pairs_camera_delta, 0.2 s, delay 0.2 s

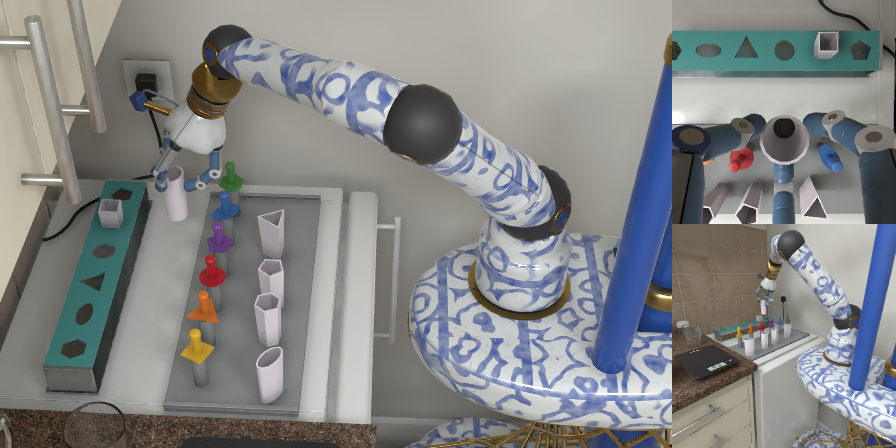R -248 -72 1587, -41 66 64, 51 -42 75, 36, tips 0 -26 146, 23 13 146, -22 13 146. Base. Camera 2091, 0 -74 -68

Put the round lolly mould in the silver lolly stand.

position x=-92 y=+20 z=+30 rotation rx=-0.4 ry=-0.8 rz=-1.3 grip=-15 thumb thumb_x=+0 thumb_y=+4 thumb_z=-1 index index_x=-5 index_y=-2 index_z=-2 middle middle_x=+5 middle_y=-3 middle_z=-2 | base forward=+0 left=+0 turn_left=+0.0
